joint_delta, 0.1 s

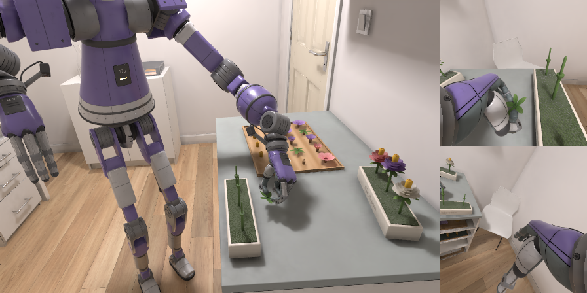R joints 0 96 -1 136 49 -53 63, 379 -302 273, 0 0 -100, 100 0 0, 96, tips 15 -12 123, 21 106 124, 4 106 125, -13 107 122. L joints 50 26 -41 55 72 -39 -5, 574 157 38, -7 -43 -90, -99 17 0, 11, tips 17 -29 106, 17 -65 107, 7 -44 68, -10 -41 60. Torso joints 508. Base. Camera 994 -301 542, -72 52 -47, 61 79 -6

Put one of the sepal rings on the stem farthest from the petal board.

L499510486525458505525498t500499500i500501500m500500500r500500500 B500500500
